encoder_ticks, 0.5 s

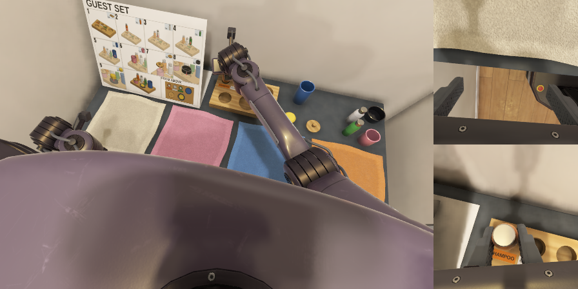R joints 36 -11 -41 58 -1 -61 27, 645 111 883, 54 16 -83, 30 -95 1, 29. L joints -23 -8 38 123 42 -102 -80, 210 440 842, 0 0 -100, 0 -100 0, 110. Torso joints 791. Base. Head 14 68. Camera 110 16 1477, 36 9 -93, 24 -97 0
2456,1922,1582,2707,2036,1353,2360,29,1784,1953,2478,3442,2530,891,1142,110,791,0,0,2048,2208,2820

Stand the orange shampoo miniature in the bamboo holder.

2458,1917,1587,2692,2034,1365,2360,24,1784,1953,2478,3442,2530,891,1142,110,791,0,0,2048,2208,2820
